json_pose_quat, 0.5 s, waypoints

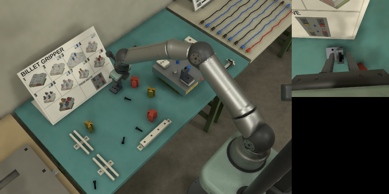R 733 110 56, 26 3 -97, 12 -99 0, 32. Base. Camera -17 663 1251, 40 -40 -82, -71 -71 0
{"arm": {"position": [0.733, 0.110, 0.056], "rotation": [0.007, -0.989, -0.061, -0.131], "gripper": 0.032}, "base": [0.000, 0.000, 0.000]}

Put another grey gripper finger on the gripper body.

{"arm": {"position": [0.733, 0.109, 0.049], "rotation": [0.007, -0.989, -0.062, -0.131]}}
